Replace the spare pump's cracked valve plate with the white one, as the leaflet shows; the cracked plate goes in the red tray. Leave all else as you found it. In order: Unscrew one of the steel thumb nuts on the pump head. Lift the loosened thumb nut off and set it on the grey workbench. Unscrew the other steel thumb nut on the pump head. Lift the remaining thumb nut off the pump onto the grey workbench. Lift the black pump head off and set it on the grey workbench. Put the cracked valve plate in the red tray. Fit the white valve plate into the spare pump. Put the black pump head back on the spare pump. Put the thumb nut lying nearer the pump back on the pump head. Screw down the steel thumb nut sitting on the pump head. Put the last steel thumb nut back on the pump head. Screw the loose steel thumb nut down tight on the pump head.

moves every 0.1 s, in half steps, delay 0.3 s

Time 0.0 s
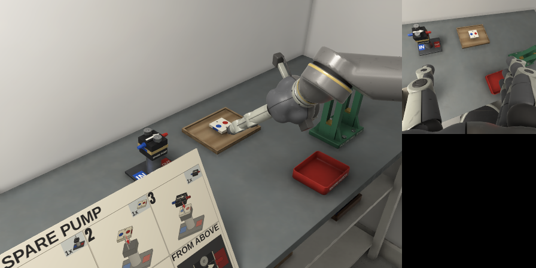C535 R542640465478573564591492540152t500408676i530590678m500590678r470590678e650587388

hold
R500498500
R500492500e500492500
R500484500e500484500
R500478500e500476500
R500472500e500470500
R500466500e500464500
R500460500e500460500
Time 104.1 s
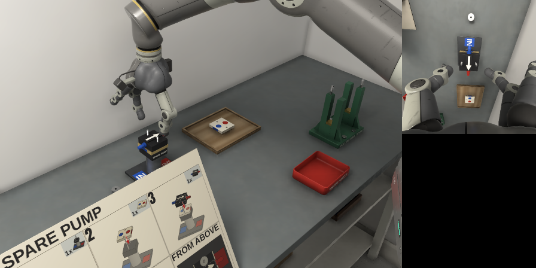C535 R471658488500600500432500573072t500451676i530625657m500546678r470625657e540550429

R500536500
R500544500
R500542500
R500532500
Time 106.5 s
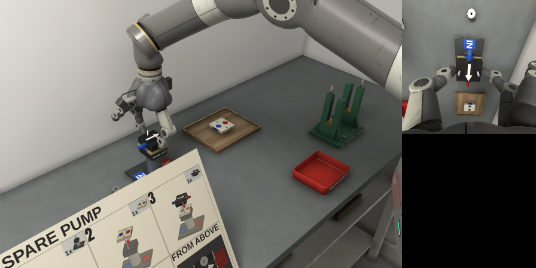C535 R471671488500600500432500573054t500459676i530622659m500537678r470622659e537556431

R500464500i500492506r500492505
R500452500i500492505r500492505
R500450500i500492505r500492505
R500462500r500492505
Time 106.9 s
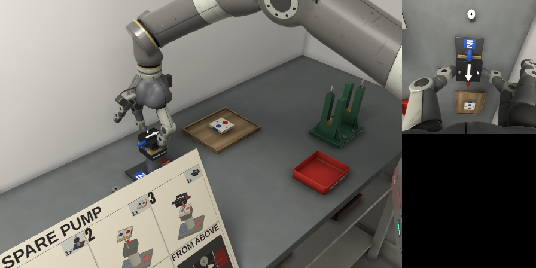C535 R471667488500600500432500573053t500460676i530613667m500536678r470613667e538553430

R500476500i500494504r500492504
R500490500
hold
Ri500500499r500496502
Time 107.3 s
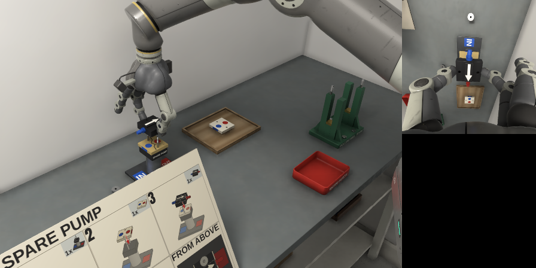C535 R471658488500600500432500573053t500460676i530605672m500536678r470603673e540549429

hold
R501498496500496500500i500501499
R502496483500486500500i500496502
R503492465500472500500
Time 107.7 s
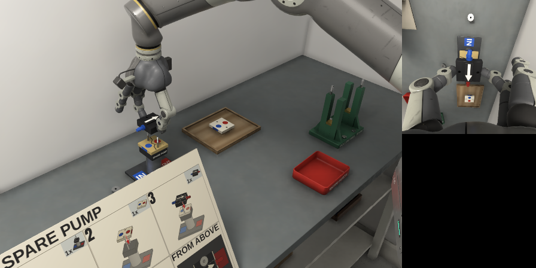C535 R470657488500600500432500573053t500460676i530601674m500536678r470597675e540550429

R505486436500450500500
R508482412500432500500
R510480398500422500500i500498501
R512486399501422499500
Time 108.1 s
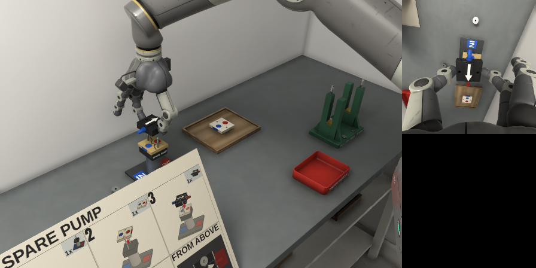C535 R471656482500600500421500561053t500460676i530598675m500536678r470595676e542544426

R517512423500434497500
R524542448499450499500
R532574478499468499500
R538594494499482499500
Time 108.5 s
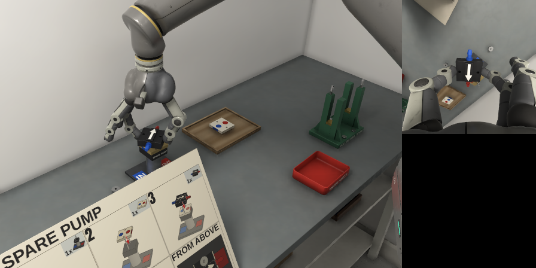C535 R473653461500600501400500507053t500460676i530596676m500536678r470595676e548533419

R540604501500488500500
R537602504500490500500
R530594503500492500500
R521584503499494501500
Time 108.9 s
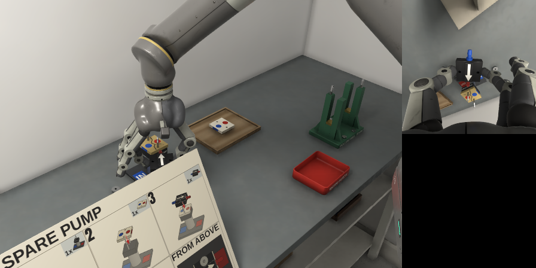C535 R481671456501600500401501484053t500460676i530596676m500536678r470595676e546537422

R511564500499496501500
R506544500
R500524500501500501500
R500512500
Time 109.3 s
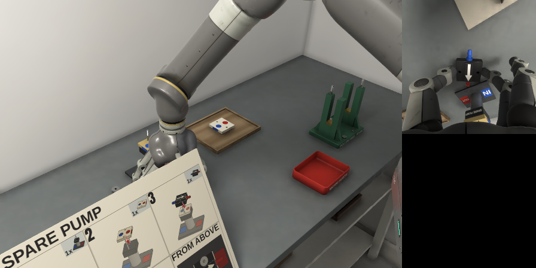C535 R487691457501600499402501478053t500460676i530596676m500536678r470595677e541546428

R500504500
hold
hold
R500498500t500504499m500494499
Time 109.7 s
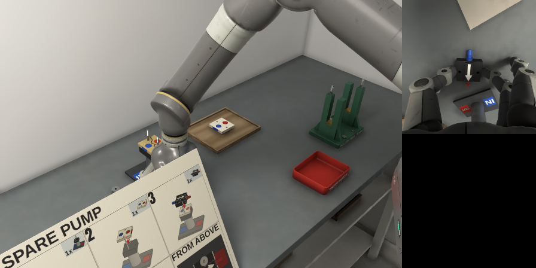C535 R487696457500600500403500478053t500460676i530596676m500536678r470595677e540549429

Rt500501500m500499500
R500496500t500499500m500501500
R500494500t500497500m500502500
R500488500t500496500m500503500
R500478500t500491500i500508496m500508500r500509496
R497460500501506501500t500493500i500517490r500517491e508474480
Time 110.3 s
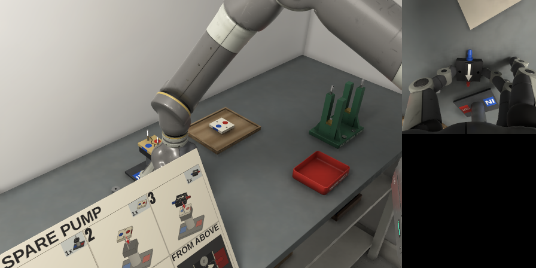C535 R487695457500600500403500478057t500459676i530596676m500539678r470595677e540548428

R490440502501514501500i500517490r500518489
R477422501504526504500t500498500i500516489r500514491
R468414503506540508500i500513490r500512491
R462406503506550508500i500510492r500511491
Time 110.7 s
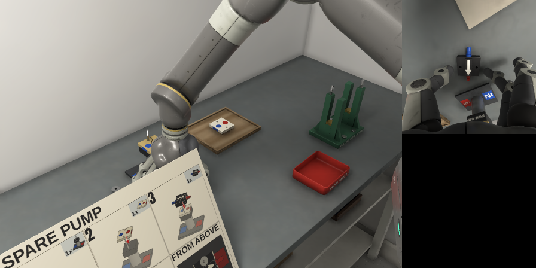C535 R486687457499600501402499483071t500452676i530610669m500546678r470609669e543543425

R461406504506554511500i500507494
R459412509506556514500
R464424513505562515500r500505496
R468448520504572520500
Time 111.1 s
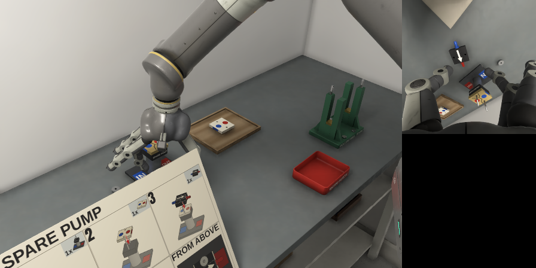C535 R478666458493599507402492519072t500451676i530623659m500546678r470620661e546533414

R473472526504582525500
R479490535501588531500
R483498536497592535500
R484502537496592540500
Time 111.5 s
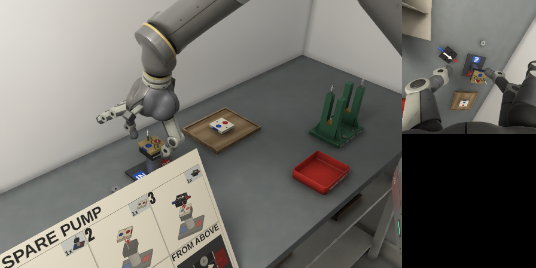C535 R470654462484597517429477567072t500451676i530624657m500546678r470624658e547529405

R486504539494590541500
R497510544490588543500
R509516552489586547500
R523524557488580549500
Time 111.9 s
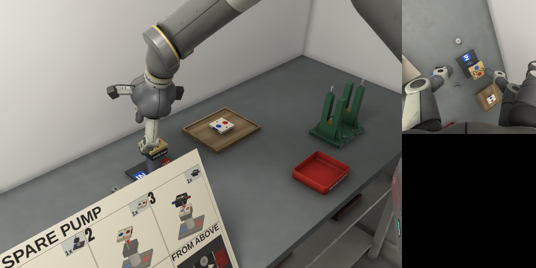C535 R466654471473592529497470595072t500451676i530624657m500546678r470625657e544531398

R530528555485570546500
R526522543489552536500
R518512528492532523500
R507506510498514511500
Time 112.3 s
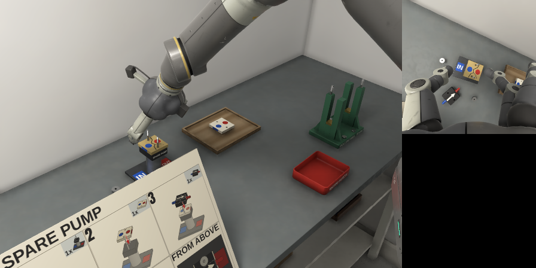C535 R470659483463584539561490579072t500451676i530624657m500546678r470625657e544532404

R501502501500504503500
R500500500
hold
R500500500
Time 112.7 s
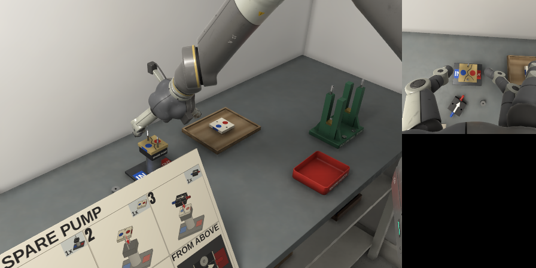C535 R472660487460581543573500568072t500451676i530624657m500546678r470625657e547531410

R500510500
R499524499
R499542501
R500554500
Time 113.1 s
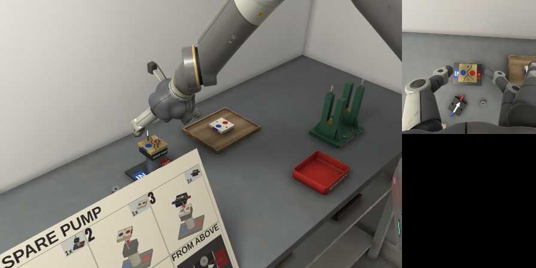C535 R472661487460581543573500568072t500451676i530624657m500546678r470625657e546531411

R501552501
R500540500
R501524499
R501512499
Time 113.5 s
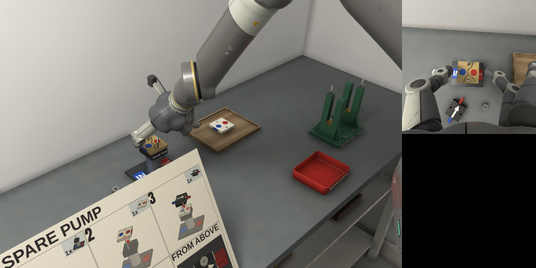C535 R472672487460581543573500568072t500451676i530624657m500546678r470625657e545537419

R500504500
hold
hold
hold
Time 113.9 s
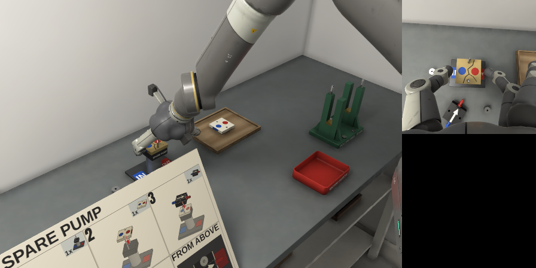C535 R472675487460581543573500568072t500451676i530624657m500546678r470625657e544539422

Rt500505500m500495500
hold
Rt500505500m500495500
Rt500505500m500495500
Rt500505500m500495500
Rt500505500m500495500
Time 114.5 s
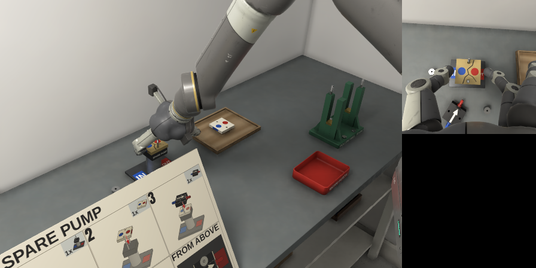C535 R472675487460581543573500568065t500455676i530624657m500543678r470625657e545538422

Rt500505500m500494500
Rt500500499m500494500
R500500500t500503500i500499501m500495499r500499501
Rt500505499i500493506m500492498r500495504
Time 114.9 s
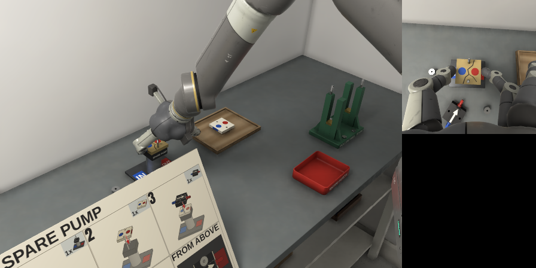C535 R472675487460581543573500568055t500459676i530624657m500538679r470625657e545538422

R500498500t500506499m500493498r500493506
R500492500t500507499i500492506m500493498r500493506
R500480500i500492506r500492506
R500466500i500492506r500492506
R501454499t500506499i500492505m500492498r500493505
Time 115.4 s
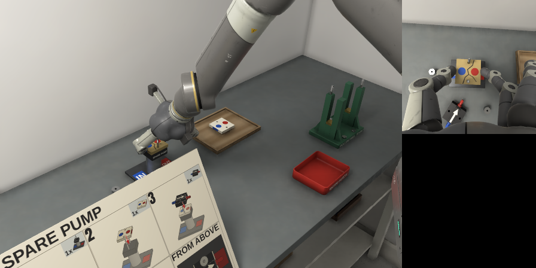C535 R472675487460581543573500568054t500459676i530618663m500536678r470619662e545538422

R501444499i500492505r500493505
R511442500i500493504
R530442500499504499500i500492504
R555452502494506497500
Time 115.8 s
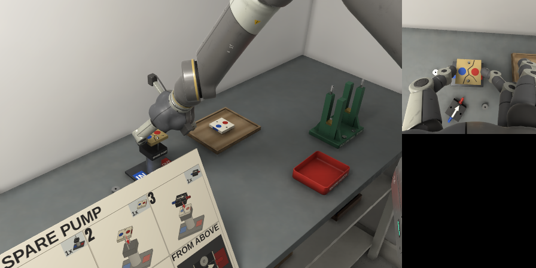C535 R472665487460581543573500568054t500460676i530608669m500537678r470610669e546533415

R579464500493508496500
R598480501493512496500
R605500502493512496500
R608518502493512496500
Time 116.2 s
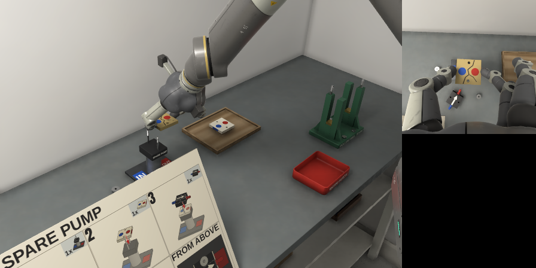C535 R484654487463583542576501565054t500460676i530600673m500537678r470607671e554524408

R608530502490512496500
R606532500490512496500
R603532500493512496500
R603534500493512496500
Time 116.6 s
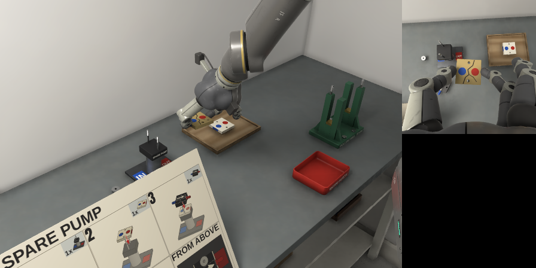C535 R507657487469586540582503558054t500460676i530600673m500537678r470607671e567517415

R605534502493512496500
R606532500493514496500
R606532500491514495500
R606534500493512493500
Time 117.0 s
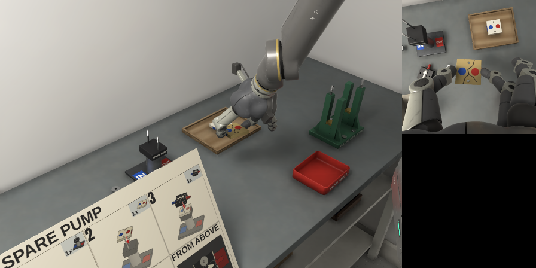C535 R530664487475589538587503550054t500460676i530600673m500537678r470607671e580515427

R606534500494512495500
R606532500494514497500
R606532500494514495500
R605532499494512495500
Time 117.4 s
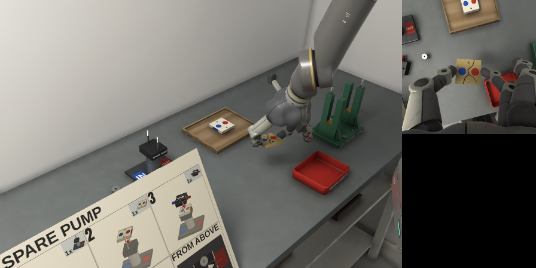C535 R554672487482592536591502541054t500460676i530600673m500537678r470607671e592516436

R600532500496512496500
R588526500496512496500
R561518502497508497500
R533510500498504496500
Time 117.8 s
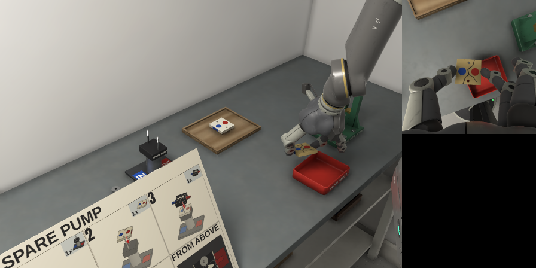C535 R577679487488593533595501531054t500460676i530600673m500537678r470607671e605519444

R513504498500502497500
hold
R500500500
hold
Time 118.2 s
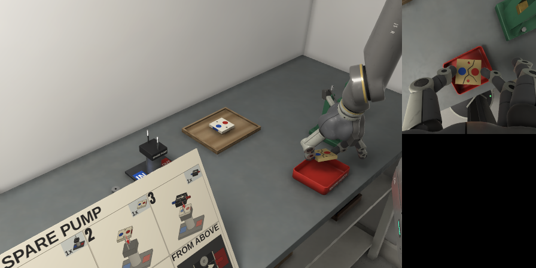C535 R587681487491594533596500527054t500460676i530600673m500537678r470607671e609520447

R500504500497500500500
R500512497496500499500
R501524496491502497500
R503536494487502496500
R503542494487502496500
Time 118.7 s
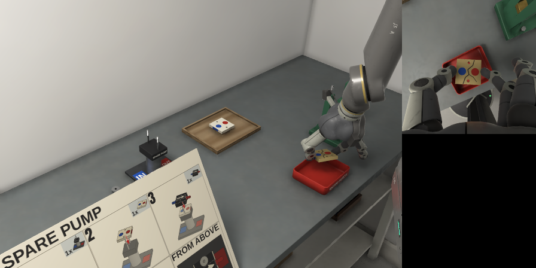C535 R587682487491594531596500527054t500460676i530600673m500537678r470607671e608521448

R501538496
R500528497497500500500
R500518500
R500510500
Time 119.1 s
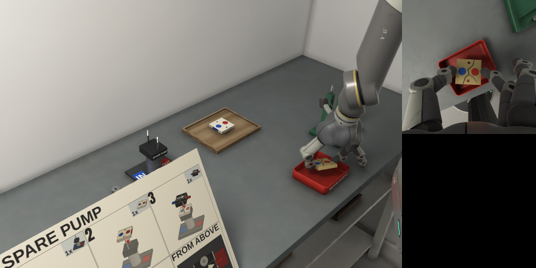C535 R587690486494597524597500526054t500460676i530600673m500537678r470607671e604527454

hold
hold
R500498500t500505499m500494499
R500496500t500502500m500498500
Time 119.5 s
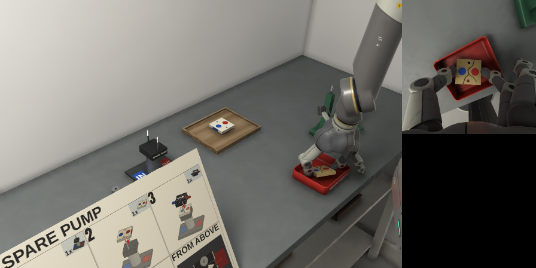C535 R587694485493597523597500526054t500460676i530600673m500537678r470607671e605530457

R500496500t500499500m500501500
R500496500t500498500m500502500
R500490500t500496500m500503500
R500480500t500495500m500504500
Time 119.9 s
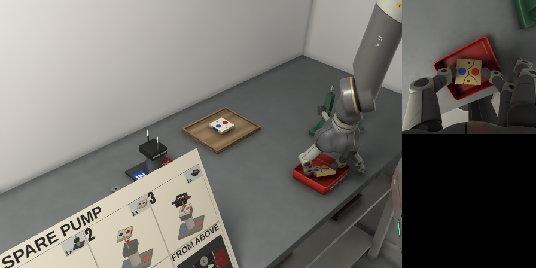C535 R587694485493597523597500526055t500459676i530600673m500538678r470607671e605529456

R496466499t500495500i500511494m500506500r500508494
R489456498500498500500i500518489r500511492
R469458496501496501500i500519488r500512491
R446466496503494503500i500513491r500511491
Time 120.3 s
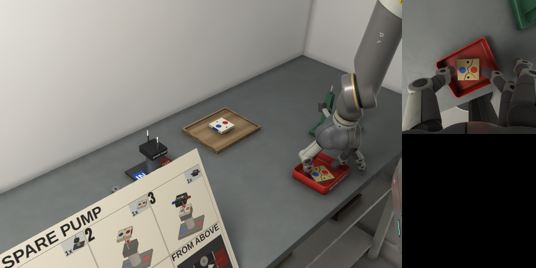C535 R587689485493597523597501526064t500455676i530602672m500542678r470608670e604525452

R425478504504490504500i500508494
R414486516507486507500r500505495
R418494538509484508500i500502498
R426498559510484507500i500502498
